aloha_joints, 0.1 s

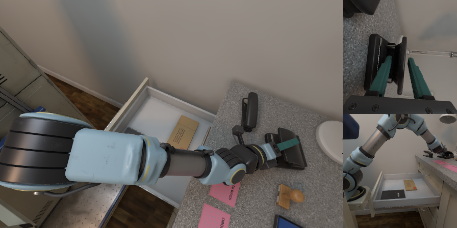R joints 90 39 25 88 122 24 -50, 499 -859 353, 70 -68 -23, 9 -23 97, 35. Torso joints 473. Camera 194 -589 805, 45 18 -87, 44 -89 4
[1.564, 0.673, 0.433, 1.530, 2.123, 0.413, -0.870, 0.44, 0.473]

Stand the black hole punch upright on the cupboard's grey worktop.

[1.593, 0.617, 0.428, 1.608, 2.133, 0.447, -0.873, 0.65, 0.473]
